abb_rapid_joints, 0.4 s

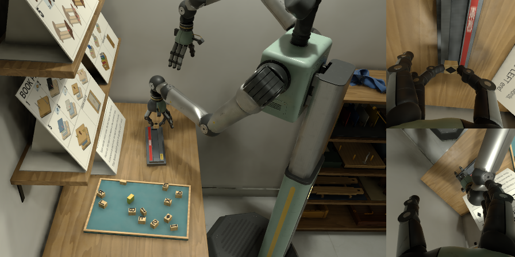R joints 128 3 -118 85 -68 40 79, 546 1 426, 0 0 -100, 0 100 0, 126, tips 0 -75 145, 23 74 147, 0 74 147, -23 74 147. L joints 29 -7 -13 69 4 -99 -130, 617 98 81, 0 -1 -100, 77 64 0, 23, tips 0 22 145, 23 -78 145, 0 -19 146, -23 -78 145. Torso joints 840. Base. Camera -262 1307 1205, 38 -70 -61, -84 -54 9
T_ROB_R: MoveAbsJ [128.3,3.5,-118.4,84.7,-68.3,40.2,79.4], vmax, fine, tool0;
T_ROB_R: g_MoveTo 126.1;
T_ROB_R: Set_thumb [0.0,-75.3,145.1];
T_ROB_R: Set_index [23.0,73.6,146.7];
T_ROB_R: Set_middle [0.0,73.6,146.7];
T_ROB_R: Set_ring [-23.0,73.6,146.7];
T_ROB_L: MoveAbsJ [29.3,-7.1,-13.1,69.1,4.3,-98.9,-129.5], vmax, fine, tool0;
T_ROB_L: g_MoveTo 22.6;
T_ROB_L: Set_thumb [0.0,21.5,144.5];
T_ROB_L: Set_index [23.0,-78.2,145.4];
T_ROB_L: Set_middle [0.0,-18.8,145.7];
T_ROB_L: Set_ring [-23.0,-78.1,144.7];
Set_torso [839.7];
Set_base [0.0,0.0,0.0];

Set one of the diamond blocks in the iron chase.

T_ROB_L: MoveAbsJ [29.6,-7.1,-12.8,68.0,4.2,-98.0,-129.6], vmax, fine, tool0;
T_ROB_L: g_MoveTo 7.8;
T_ROB_L: Set_thumb [0.0,10.8,140.8];
T_ROB_L: Set_index [23.0,-78.1,145.4];
T_ROB_L: Set_middle [0.0,-3.5,140.2];
T_ROB_L: Set_ring [-23.0,-77.7,144.9];
Set_base [0.3,-0.1,0.0];
